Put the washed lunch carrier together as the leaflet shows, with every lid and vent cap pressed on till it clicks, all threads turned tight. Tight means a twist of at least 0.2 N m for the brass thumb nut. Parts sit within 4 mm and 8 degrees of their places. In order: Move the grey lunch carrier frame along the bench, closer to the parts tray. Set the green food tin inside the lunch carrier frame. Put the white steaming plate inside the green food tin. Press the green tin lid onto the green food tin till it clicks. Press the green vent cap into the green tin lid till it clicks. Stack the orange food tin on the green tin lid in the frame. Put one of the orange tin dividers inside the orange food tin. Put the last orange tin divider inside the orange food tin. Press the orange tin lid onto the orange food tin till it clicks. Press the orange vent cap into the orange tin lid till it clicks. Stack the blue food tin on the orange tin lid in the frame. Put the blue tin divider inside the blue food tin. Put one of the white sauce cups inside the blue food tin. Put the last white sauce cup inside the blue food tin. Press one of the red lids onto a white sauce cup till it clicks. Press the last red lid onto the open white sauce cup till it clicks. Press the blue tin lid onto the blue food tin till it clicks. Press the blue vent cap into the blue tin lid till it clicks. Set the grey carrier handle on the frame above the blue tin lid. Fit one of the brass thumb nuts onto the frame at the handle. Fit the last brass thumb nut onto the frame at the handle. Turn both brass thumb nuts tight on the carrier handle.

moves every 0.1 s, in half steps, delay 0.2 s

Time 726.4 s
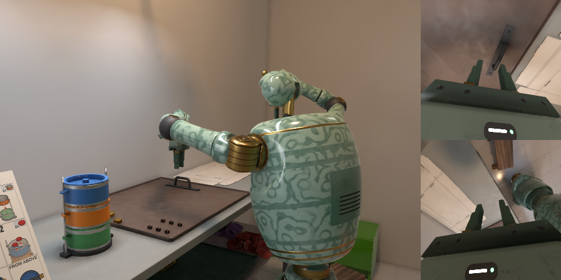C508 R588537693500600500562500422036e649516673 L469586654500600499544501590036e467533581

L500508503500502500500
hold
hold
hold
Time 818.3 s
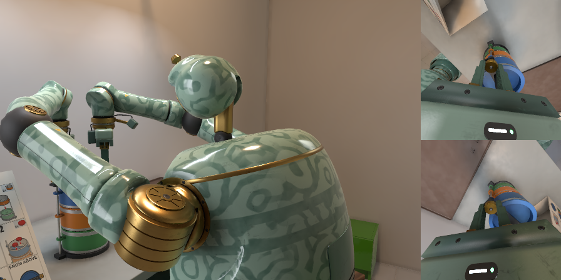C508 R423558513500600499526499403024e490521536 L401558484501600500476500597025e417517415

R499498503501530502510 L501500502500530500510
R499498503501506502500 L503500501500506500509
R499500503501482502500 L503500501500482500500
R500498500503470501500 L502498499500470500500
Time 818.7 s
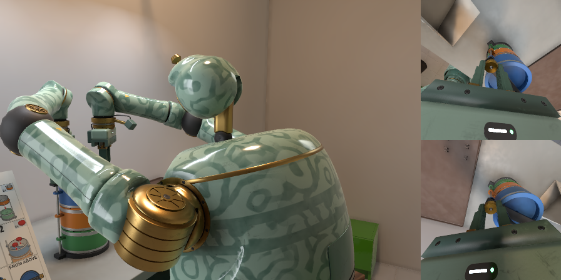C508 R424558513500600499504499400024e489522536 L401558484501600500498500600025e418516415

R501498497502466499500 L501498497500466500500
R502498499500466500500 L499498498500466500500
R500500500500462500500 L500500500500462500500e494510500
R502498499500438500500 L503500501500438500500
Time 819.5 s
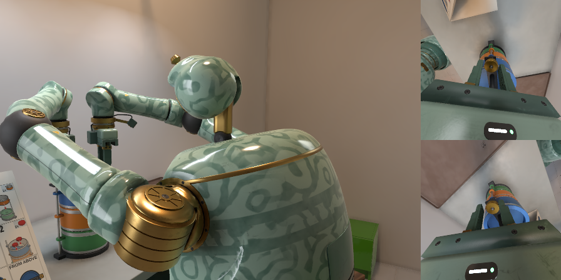C508 R423558513500600500564500423034e490520536 L401558485501600500439500579034e417518415

R500498500500400500500 L502500499500398500500
R500498500500398500500 L502498499500400500500
R502498499500414500484 L502498499500416500484
R502498499500486500500 L502498499500484500500
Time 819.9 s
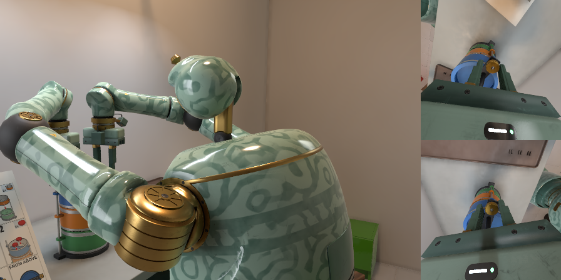C508 R423558513500600500599500488034e491517535 L401558484500600500401500514034e416520415

R502498499500562500500 L502500499500560500500
R501498497501596502500 L505498502499598498500
R499498498501598502492e494516507 L505498502499600498500
R497498499500574500500 L504498500500576500492
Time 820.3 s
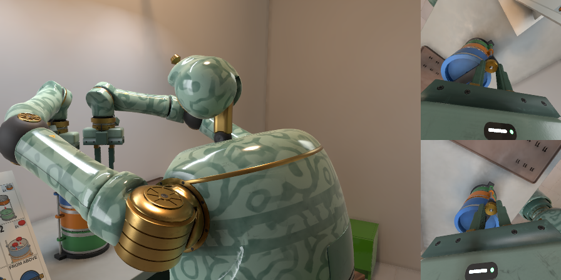C508 R423558513500600500600500502024e491517535 L401558484500600500400500500024e416520415

R497498499500550500500 L504498500500552500500
R502498499500492500500 L502498499500492500500
hold
hold
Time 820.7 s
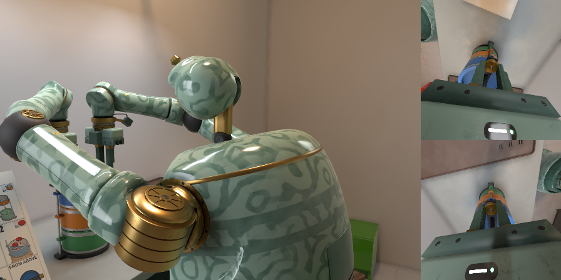C508 R424558513501600500586499449024e490519535 L401558484500600500414500552025e417519415

hold
hold
hold
R502498499500530500500 L499498498500530500500
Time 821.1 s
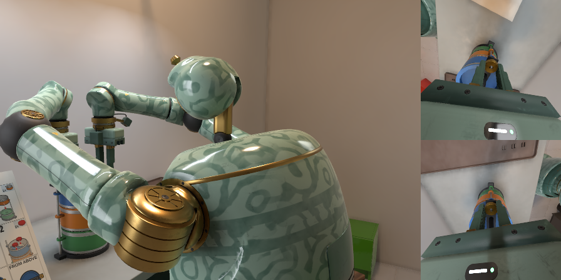C508 R424558514500600500591500459024e491519535 L401558484500600500409500542024e417519415

R502498499500558500500 L499498498500560500500
R501498502500570500500 L502498499500574500500
R499498503500572500500 L504500500500576500500
R499498503502572499500 L504500500499574498500
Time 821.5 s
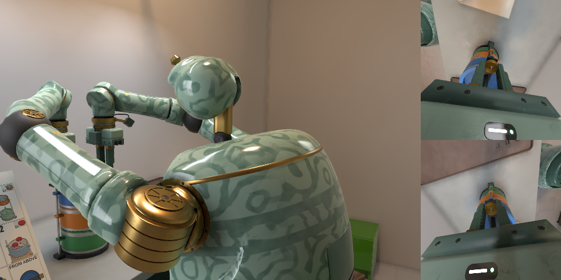C508 R424558513500600500581499441024e490519536 L400558484500600500419500559026e417518415

R498498501503568501500 L504500499499568498500
R499500503501542502500 L502500499500540500500
R499500503501516502500 L500498500500514500500
hold
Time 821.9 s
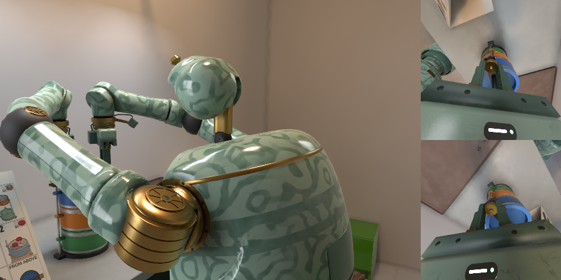C508 R424558513501600500541499409024e490521536 L401558484501600500462500592025e417517415

hold
R499498503503524501500 L504500499500524500500
R500500504503546501500 L502500499500546500500
R498500505503552501500 L502500499500556500500
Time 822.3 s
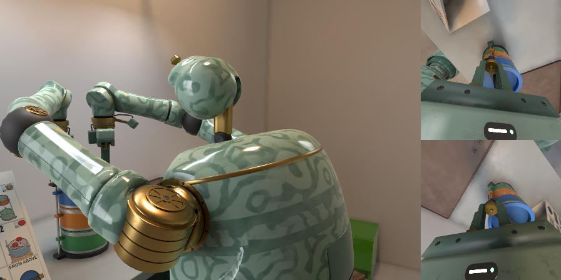C508 R424558513501600499535499406024e490521536 L401558484501600500466500594024e418517415

R498498505503550501500 L502500499500552500500
R498500505503532501500 L502500499500532500500
L500500500500512500500
hold
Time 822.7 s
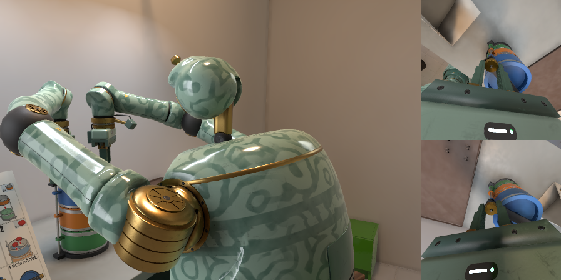C508 R424558513501600499501499400024e489522536 L401558484500600500501500600026e418516415

R498500505503504501500 L500500500
hold
hold
R500500500500500500500
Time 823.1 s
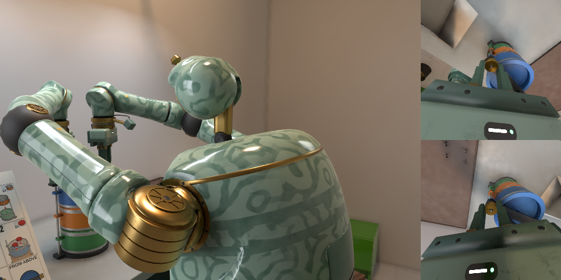C508 R424558513501600499496499400024e489523536 L401558484500600500505500600026e418516415

hold
hold
L500500500500502500500
hold
R500500500
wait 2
R500500500500500500510
R500500504501496502500 L502500499500498500500
R500500506503486501500
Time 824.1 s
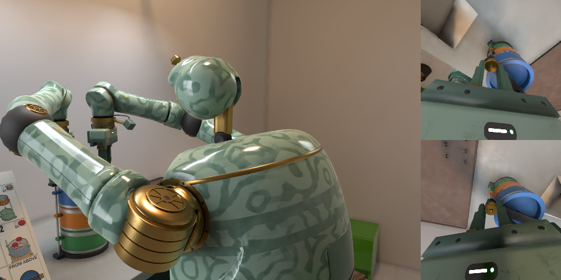C508 R424558512501600499496499400024e489523536 L401558484500600500506500600026e418516415

R500498504500452500500
R500498500500416500500
R502498499500400500500
R503498501500398500500 L500498500500498500500
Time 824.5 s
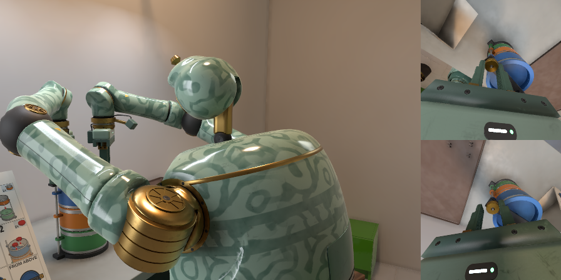C508 R423558513500600500522499402034e489522536 L401558484500600500505500600026e418516414

R500500500500398500500
R500500500499398498500
R502498499499398498500
R502498499498406501484
